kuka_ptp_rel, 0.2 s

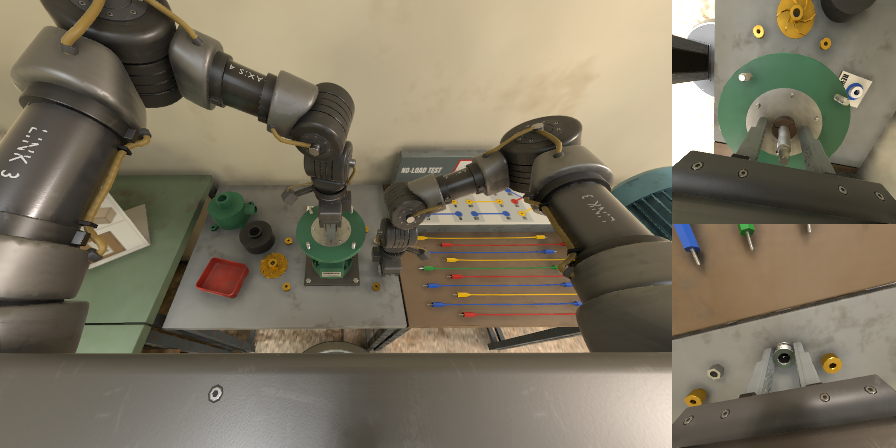R joints 85 17 -122 111 -60 -16 91, 409 -147 16, 0 0 -100, -100 0 0, 28. L joints 109 0 -112 106 -64 12 106, 444 11 200, 0 0 -100, 100 1 0, 45. Torso joints 723. Base. Head 0 55. Camera 123 -1 667, 57 0 -82, 0 -100 0

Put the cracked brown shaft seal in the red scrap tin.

R: PTP_REL {A1 -0.28, A2 0.03, A3 -0.08, A4 -0.33, A5 0.17, A6 -0.10, A7 -0.34}
R: GRIP(0.5)
L: PTP_REL {A1 -0.17, A2 -0.08, A3 -0.14, A4 -0.30, A5 0.06, A6 -0.04, A7 -0.22}
